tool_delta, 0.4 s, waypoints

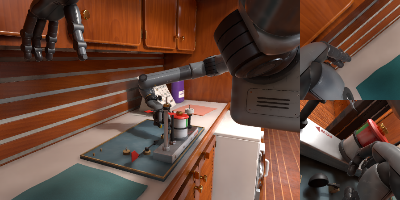R 53 328 972, -1 96 -27, 60 -21 -77, 10, tips 17 27 107, 25 63 109, 6 44 75, -13 40 67. L -181 -8 446, 0 100 0, 87 1 -50, 96, tips 17 13 122, 29 -106 123, 6 -107 125, -18 -107 121. Base. Camera 390, 0 20 98, 100 1 0

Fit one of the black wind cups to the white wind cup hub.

R499500500500500500497t500502500i500499500m500500499r500500500 L499499500 B500500500
